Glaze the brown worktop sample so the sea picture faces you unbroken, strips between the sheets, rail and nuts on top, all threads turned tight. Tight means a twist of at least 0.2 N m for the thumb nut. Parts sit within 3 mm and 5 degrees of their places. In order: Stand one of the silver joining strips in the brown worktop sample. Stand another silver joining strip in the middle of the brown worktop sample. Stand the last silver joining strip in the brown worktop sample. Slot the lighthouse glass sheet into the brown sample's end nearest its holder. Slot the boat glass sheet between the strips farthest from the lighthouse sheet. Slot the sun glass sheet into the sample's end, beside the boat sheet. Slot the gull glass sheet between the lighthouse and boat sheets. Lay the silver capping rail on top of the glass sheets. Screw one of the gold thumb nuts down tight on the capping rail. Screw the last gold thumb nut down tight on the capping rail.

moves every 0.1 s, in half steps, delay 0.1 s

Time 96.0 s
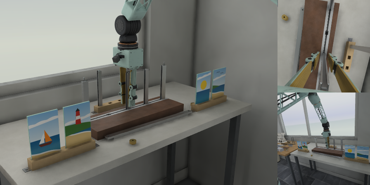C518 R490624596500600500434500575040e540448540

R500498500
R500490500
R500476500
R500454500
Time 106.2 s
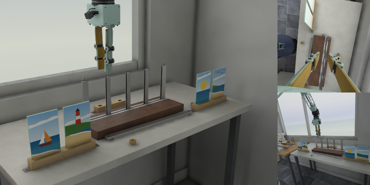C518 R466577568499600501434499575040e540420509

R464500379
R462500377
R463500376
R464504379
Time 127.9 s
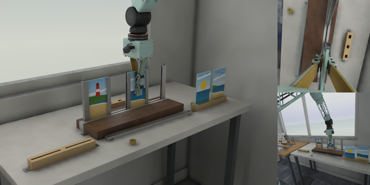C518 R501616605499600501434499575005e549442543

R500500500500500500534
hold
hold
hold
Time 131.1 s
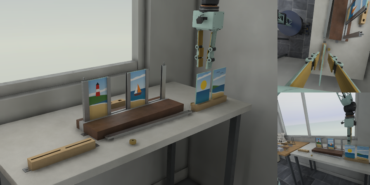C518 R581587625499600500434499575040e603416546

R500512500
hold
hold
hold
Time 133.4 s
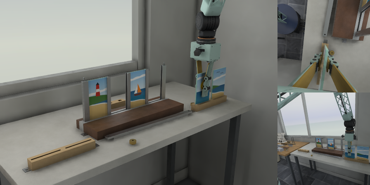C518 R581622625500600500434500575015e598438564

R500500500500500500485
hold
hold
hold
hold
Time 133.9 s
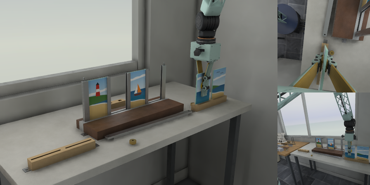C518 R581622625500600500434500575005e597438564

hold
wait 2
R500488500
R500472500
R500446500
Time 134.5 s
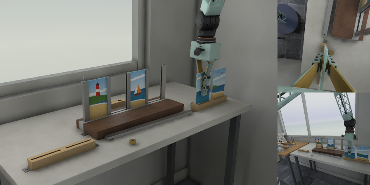C518 R581621625500600500434500575005e598438564

R500422500
R500398500
R499382499
R490372499
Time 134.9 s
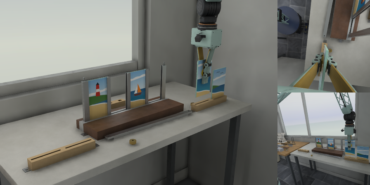C518 R581603625500600501434500575005e600427556

R479370500
R457376500
R436388499
R414406501
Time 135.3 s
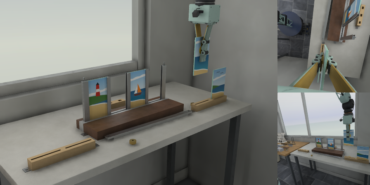C518 R574576625500600500434500575005e601413542

R395426497
R379450497
R374468497
R372486499
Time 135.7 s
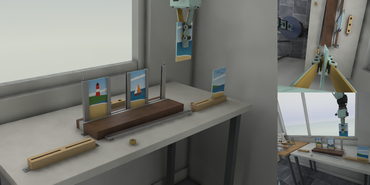C518 R551562624501600499434501576005e591410535

R377496497
R395510497
R418522499
R448532499
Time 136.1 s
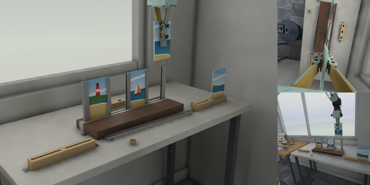C518 R527562623502600499434502575005e577416536

R473538500
R492530500
R500518500
R503506500
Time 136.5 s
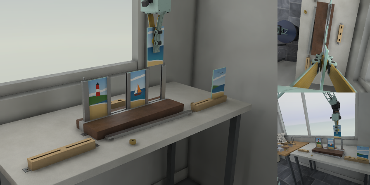C518 R521569623501600499434501575005e572421538

hold
hold
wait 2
R500500500
R500504500
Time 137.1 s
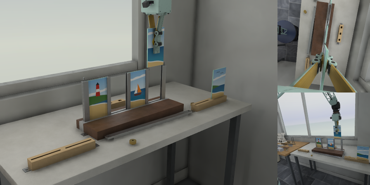C518 R521569623500600500434500575005e572421538

R499510501
R499510501
R500510500
R501510499
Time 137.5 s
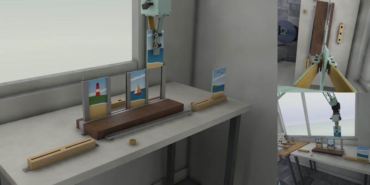C518 R521571624500600499434501575005e572422539

R500508500
hold
R500498500
hold
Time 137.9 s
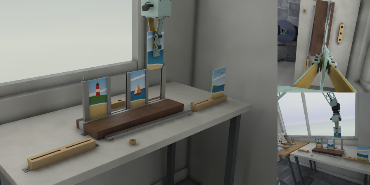C518 R521573624500600499434501575005e571423540

hold
R500508500
R500524500
R500546500
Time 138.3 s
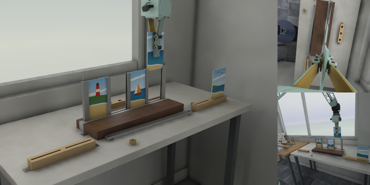C518 R521574623500600500434500575005e571423540

R500564500
R500580500
R503590500
R500598500
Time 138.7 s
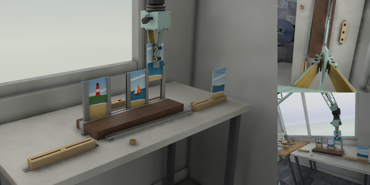C518 R521589623501600499434501575005e568429544

R500594500
R500582500
R501566499
R501546499
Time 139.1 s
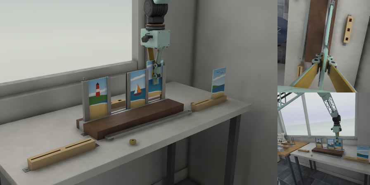C518 R521609623500600499434501575005e564440551

R500530500
R501516499
R500512500
hold
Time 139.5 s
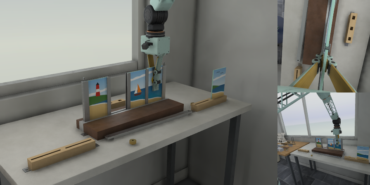C518 R521615623500600499434500575005e563445554

hold
R500500500500500500534
hold
hold
hold
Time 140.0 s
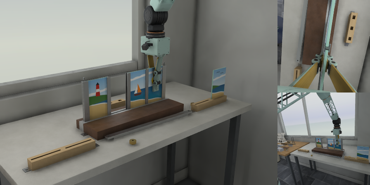C518 R521616623500600500434500575012e563445554

hold
hold
R500498500
R500488500
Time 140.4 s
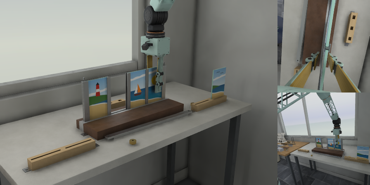C518 R521616623500600500434500575040e563445554

R500472500
R501448499
R500426500
R500400500
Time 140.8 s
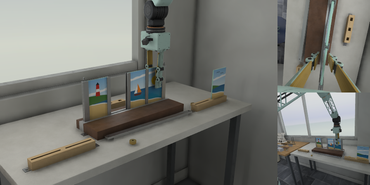C518 R521608623500600500434500575040e564441552

R500386500
R503388500
R509404502
R529434510
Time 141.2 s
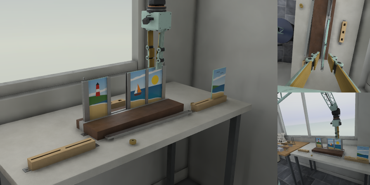C518 R522584623500600501434499575040e569428544

R553458515
R583482524
R605496527
R621500533
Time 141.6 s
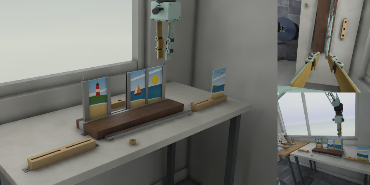C518 R535577627500600500434500575040e577422542

R627500536
R629500535
R628502534
R629500535
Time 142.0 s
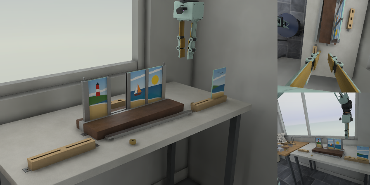C518 R563577634499600499434500575040e592420546

R629500535
R628502534
R619508532
R599528527
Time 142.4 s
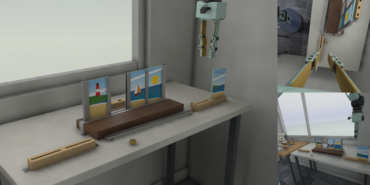C518 R590577642499600499434500575040e608419551

R573548520
R543554512
R519548506
R504534501
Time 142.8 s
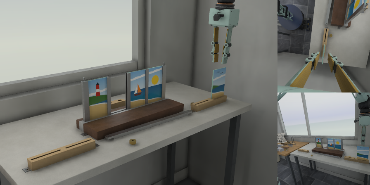C518 R604586646499600499434500575040e617424557

R500520500
hold
hold
hold
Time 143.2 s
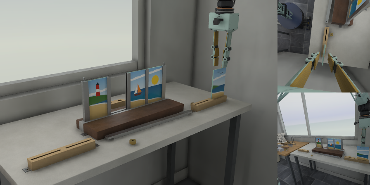C518 R604590646500600499434500575040e616427559

R500500500
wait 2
R500510500
R500522500
R500542500
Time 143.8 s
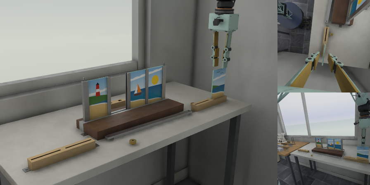C518 R604591646500600500434500575040e616427559

R500558500
R499578501
R500588500
R500586500
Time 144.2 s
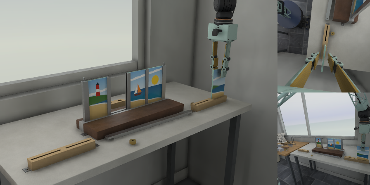C518 R604605646500600499434501575040e615434565

R500574500503500500475
R500556500
R500540500
R500522500
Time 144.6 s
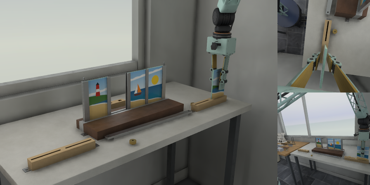C518 R604620646500600499434501575024e614444571

R500512500
R500504500
hold
hold
R500500500500500500485
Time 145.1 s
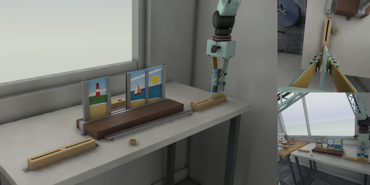C518 R604622646500600500434500575015e614446573

hold
hold
hold
hold
hold
